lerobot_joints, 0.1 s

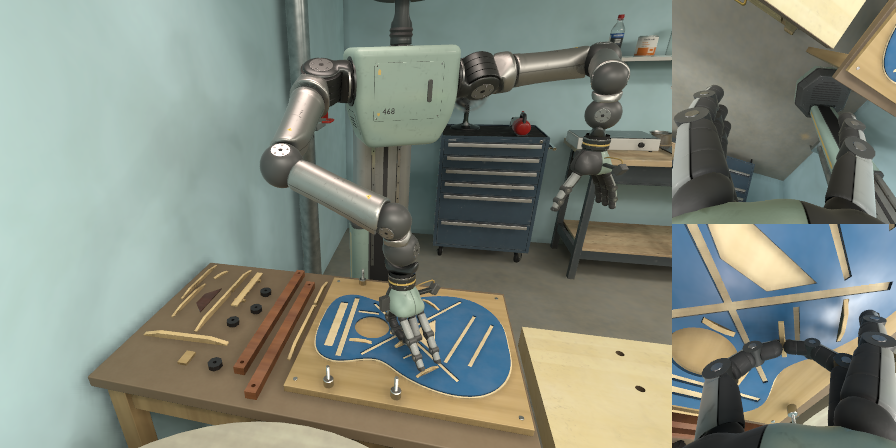R joints 62 28 -88 81 -68 -26 120, 543 -129 48, 11 3 -99, 95 29 11, 0, tips 0 -11 129, 23 87 141, 0 7 131, -23 91 138. L joints 133 81 -137 127 -84 3 -137, 371 415 276, -1 1 -100, 0 -100 -1, 126, tips 0 76 145, 23 -74 147, 0 -74 147, -23 -74 147. Torso joints 930. Base. Camera 1226 -391 670, -90 15 -41, 17 98 -3
{"right_j1.pos": 62.2, "right_j2.pos": 27.7, "right_j3.pos": -88.1, "right_j4.pos": 80.8, "right_j5.pos": -67.9, "right_j6.pos": -25.7, "right_j7.pos": 120.2, "right_grip.pos": 0, "right_thumb_x.pos": 0.0, "right_thumb_y.pos": -10.8, "right_thumb_z.pos": 129.0, "right_index_x.pos": 23.0, "right_index_y.pos": 87.0, "right_index_z.pos": 141.0, "right_middle_x.pos": 0.0, "right_middle_y.pos": 7.1, "right_middle_z.pos": 130.8, "right_ring_x.pos": -23.0, "right_ring_y.pos": 91.3, "right_ring_z.pos": 138.5, "left_j1.pos": 133.4, "left_j2.pos": 80.9, "left_j3.pos": -136.9, "left_j4.pos": 126.6, "left_j5.pos": -83.7, "left_j6.pos": 2.6, "left_j7.pos": -136.9, "left_grip.pos": 100, "left_thumb_x.pos": 0.0, "left_thumb_y.pos": 75.7, "left_thumb_z.pos": 144.9, "left_index_x.pos": 23.0, "left_index_y.pos": -74.1, "left_index_z.pos": 146.5, "left_middle_x.pos": 0.0, "left_middle_y.pos": -74.1, "left_middle_z.pos": 146.5, "left_ring_x.pos": -23.0, "left_ring_y.pos": -74.1, "left_ring_z.pos": 146.5, "t1.pos": 929.5, "forward.pos": 0.0, "left.pos": 0.0, "turn_left.pos": 0.0}

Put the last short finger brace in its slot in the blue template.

{"right_j1.pos": 62.1, "right_j2.pos": 26.0, "right_j3.pos": -88.3, "right_j4.pos": 78.5, "right_j5.pos": -66.9, "right_j6.pos": -25.2, "right_j7.pos": 118.4, "right_grip.pos": 0, "right_thumb_x.pos": 0.0, "right_thumb_y.pos": -7.9, "right_thumb_z.pos": 127.8, "right_index_x.pos": 23.0, "right_index_y.pos": 86.7, "right_index_z.pos": 141.2, "right_middle_x.pos": 0.0, "right_middle_y.pos": 1.4, "right_middle_z.pos": 127.9, "right_ring_x.pos": -23.0, "right_ring_y.pos": 91.2, "right_ring_z.pos": 138.5, "left_j1.pos": 133.4, "left_j2.pos": 80.9, "left_j3.pos": -136.8, "left_j4.pos": 126.7, "left_j5.pos": -83.7, "left_j6.pos": 2.6, "left_j7.pos": -136.8, "left_grip.pos": 100, "left_thumb_x.pos": 0.0, "left_thumb_y.pos": 75.8, "left_thumb_z.pos": 144.9, "left_index_x.pos": 23.0, "left_index_y.pos": -74.1, "left_index_z.pos": 146.5, "left_middle_x.pos": 0.0, "left_middle_y.pos": -74.1, "left_middle_z.pos": 146.5, "left_ring_x.pos": -23.0, "left_ring_y.pos": -74.1, "left_ring_z.pos": 146.5, "t1.pos": 929.4, "forward.pos": 0.1, "left.pos": 0.1, "turn_left.pos": 0.0}
